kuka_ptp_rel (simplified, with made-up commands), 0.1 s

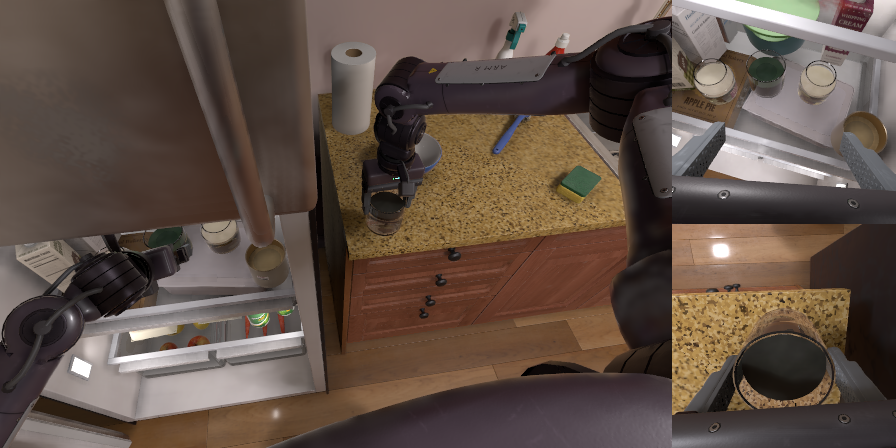R joints 95 41 -121 77 -64 10 -44, 551 -293 283, 0 0 -100, 14 99 0, 82. L joints 11 36 -28 111 -28 -64 69, 557 178 308, 66 0 -75, 1 -100 0, 110. Torso joints 895. Camera 127 -26 877, 56 -20 -81, -34 -94 0

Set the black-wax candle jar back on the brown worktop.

R: PTP_REL {A1 -0.23, A2 -1.45, A3 -0.67, A4 -2.88, A5 0.48, A6 1.38, A7 -3.77}
R: GRIP(71.9)
L: PTP_REL {A1 1.03, A2 -1.32, A3 1.30, A4 -1.40, A5 -0.99, A6 -1.49, A7 0.27}
